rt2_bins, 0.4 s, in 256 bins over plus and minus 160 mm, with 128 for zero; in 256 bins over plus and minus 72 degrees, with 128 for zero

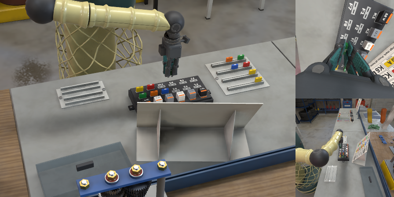R 703 -70 121, 0 1 -100, 96 -27 0, 8. Base. Camera 1934 -1039 1336, -62 43 -66, 56 83 2

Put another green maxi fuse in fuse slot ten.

0 122 106 104 128 128 128 254 128 128 128
